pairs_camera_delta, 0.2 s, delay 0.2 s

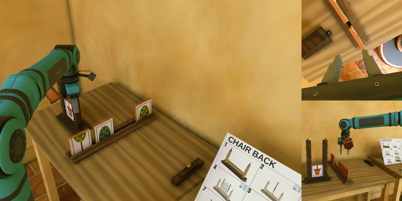R -310 25 1196, 0 84 54, 38 50 -78, 45. Camera 911, 0 -84 -55

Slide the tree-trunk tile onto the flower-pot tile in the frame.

position x=+7 y=+87 z=+34 rotation rx=+0.0 ry=-16.4 rz=-10.5
